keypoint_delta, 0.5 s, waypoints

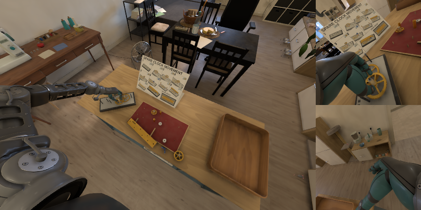R 503 495 -317, 26 57 78, 83 29 -49, 96, tips 15 -12 123, 21 106 124, 4 106 125, -13 107 122. L -332 716 499, 10 100 1, -86 9 -50, 28, tips 15 -25 124, 24 -68 126, 6 -68 125, -10 -40 66. Base. Head 36 59. Camera 788, 0 85 52, 100 0 0

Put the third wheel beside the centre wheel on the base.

R500500500 L540454465488501505501501498t500499500i500500500m500501500r500500500 E500500
